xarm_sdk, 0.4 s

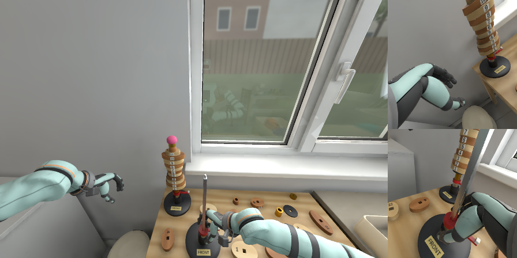R 427 -10 88, -19 47 -86, 91 41 2, 35, tips 12 7 104, 13 72 105, 5 36 62. L 461 300 224, 0 -21 -98, -100 -1 0, 34, tips 13 -16 104, 18 -63 105, 4 -63 105. Base. Head 3 18. Camera 162 6 630, 90 5 -43, 5 -100 -1
right.set_servo_cartesian([426.9, -9.7, 87.7, 178.5, -30.7, 114.9])
right.set_gripper_position(366)
right.move_thumb(12.2, 6.9, 104.3)
right.move_index(12.7, 72.1, 105.4)
right.move_middle(5.1, 36.2, 61.8)
left.set_servo_cartesian([460.9, 299.9, 224.0, 179.8, -12.0, -89.5])
left.set_gripper_position(355)
left.move_thumb(12.7, -16.3, 104.5)
left.move_index(17.8, -62.6, 105.2)
left.move_middle(3.7, -62.6, 105.3)
base.move(0.0, 0.0, 0.0)
head.move(3.0, 17.7)

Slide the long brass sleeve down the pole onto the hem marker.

right.set_servo_cartesian([440.6, -40.2, 114.1, 178.3, -30.5, 111.6])
right.set_gripper_position(299)
right.move_thumb(12.2, 11.9, 104.3)
right.move_index(12.7, 67.1, 105.4)
right.move_middle(5.1, 36.4, 61.7)
left.set_servo_cartesian([460.7, 300.1, 224.0, 179.8, -11.9, -89.5])
left.set_gripper_position(358)
left.move_thumb(12.8, -16.1, 104.5)
left.move_index(17.8, -61.9, 105.2)
base.move(0.0, 0.2, 0.0)
head.move(3.0, 17.6)
